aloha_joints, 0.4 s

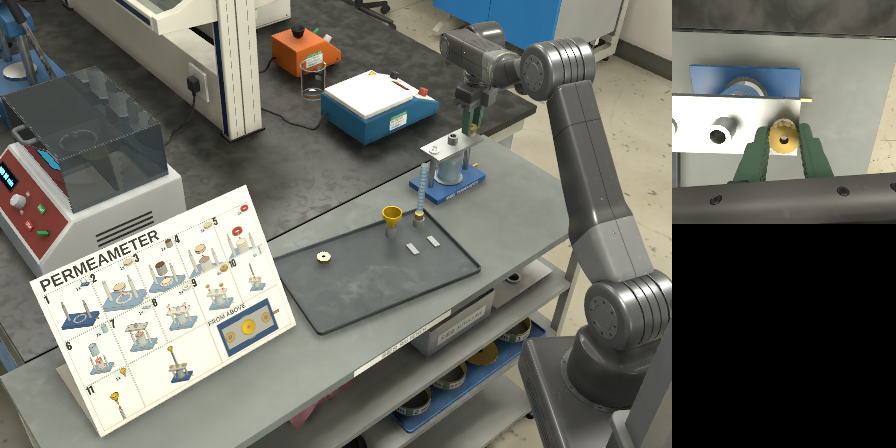R joints -17 56 45 0 78 155, 724 131 145, 0 0 -100, 67 -74 0, 27. Torso joints 478. Base. Camera -779 572 1140, 76 -6 -65, -7 -100 1
[-0.291, 0.977, 0.793, 0.000, 1.370, 2.700, 0.25, 0.478, 0.000, 0.000, 0.000]

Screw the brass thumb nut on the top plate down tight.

[-0.292, 0.978, 0.790, 0.000, 1.374, 2.741, 0.36, 0.478, 0.000, 0.000, 0.000]
